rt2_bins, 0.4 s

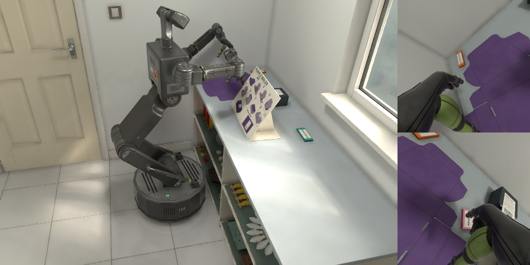R 520 76 851, -22 2 -98, 96 -16 -22, 72, tips 15 -12 123, 15 106 124, 6 44 74, -10 40 67, -22 39 60. L 578 357 927, -13 9 -99, -98 10 14, 96, tips 15 12 123, 21 -106 124, 4 -106 125, -13 -107 122, -28 -104 102. Base. Camera -540 -1803 1905, 32 76 -56, 92 -38 1

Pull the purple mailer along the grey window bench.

0 160 148 110 129 128 130 64 128 128 128 128 128 128 128 128 128 128 128 128 128 128 128 152 152 60 137 141 117 0 128 128 128 128 128 128 128 128 128 128 128 128 128 128 128 128 128 128
